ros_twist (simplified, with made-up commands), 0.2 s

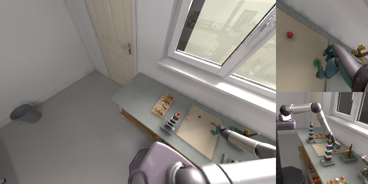R 611 -231 36, 0 0 -100, 97 -24 0, 25, tips 16 19 106, 17 75 108, 6 43 74, -10 40 66, -21 39 60. Base. Camera 2 197 933, 47 37 -80, 61 -79 0

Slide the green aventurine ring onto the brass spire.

twist: {linear: {x: -0.004, y: -0.003, z: -0.048}, angular: {x: 0.00, y: 0.00, z: 0.00}}
gripper: {position: 0.026}
thumb: {thumb_x: 0.000, thumb_y: 0.000, thumb_z: 0.000}
index: {index_x: 0.000, index_y: 0.000, index_z: 0.000}
middle: {middle_x: 0.000, middle_y: 0.000, middle_z: 0.000}
ring: {ring_x: 0.000, ring_y: 0.000, ring_z: 0.000}
little: {little_x: 0.000, little_y: 0.000, little_z: 0.000}
cmd_vel: {linear: {x: 0.000, y: 0.000}, angular: {z: 0.00}}
